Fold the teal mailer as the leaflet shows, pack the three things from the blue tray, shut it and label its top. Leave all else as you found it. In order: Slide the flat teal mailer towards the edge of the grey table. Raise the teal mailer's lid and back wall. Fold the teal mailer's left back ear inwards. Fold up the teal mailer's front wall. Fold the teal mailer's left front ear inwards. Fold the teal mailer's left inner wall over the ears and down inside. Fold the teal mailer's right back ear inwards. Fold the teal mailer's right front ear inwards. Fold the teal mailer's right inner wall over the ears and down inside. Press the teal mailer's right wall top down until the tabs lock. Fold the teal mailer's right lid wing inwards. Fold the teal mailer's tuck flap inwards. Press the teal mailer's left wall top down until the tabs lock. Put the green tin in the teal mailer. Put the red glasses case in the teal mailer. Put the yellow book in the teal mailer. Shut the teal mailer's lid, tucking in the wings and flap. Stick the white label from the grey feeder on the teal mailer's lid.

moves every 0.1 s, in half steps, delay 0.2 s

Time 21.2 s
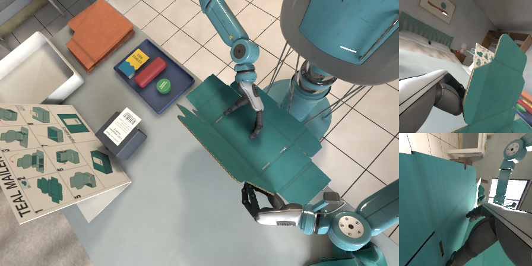C571 R509663308448565444570495429096t514486622i521608623m504607625e486614414 L511643255448538577583500556000t512456622i522454624m503449626e617620270

L560572457
Rt521522504i510492503 L552556464
L525528483t500502501i501495502
L504508494
Rt521523504i510491503
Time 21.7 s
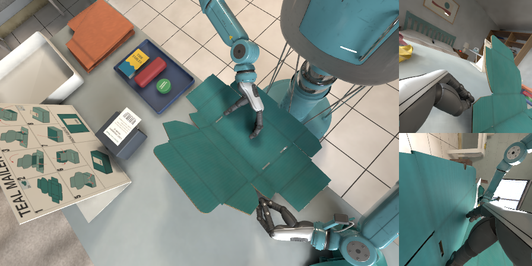C571 R509663308448565444570495429096t515486622i521608623m504607625e485614414 L522659245447538576582500557000t512456621i523454624m503449626e612620271

Lt500502500
hold
Rt521524504i510491503 Lt499501500
Ri510490503 L498504496i500501500
Rt521525504 L498506496t500489496i498508496m501505498
Ri509490503 L498504496t502478490i497516492m501509496
Ri509489503
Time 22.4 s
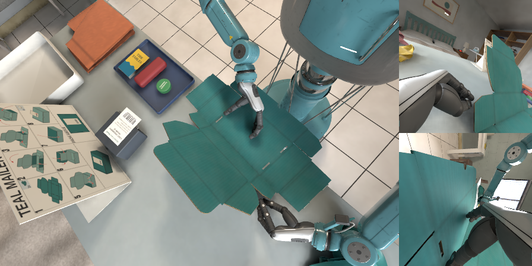C571 R509663308448565444570495429096t515486622i521607624m504607625e485614414 L522660245448538576582500557000t512458622i524450626m503449625e612620271

Lt501489495i501508497m501506497
Lt503497499i505501500m501503498
Ri509488504 L496502500500502500500t502505501i505496502m501500499
Rt522526504 L488502509500510500500
Ri509487504 L483502519500516500500m500501500
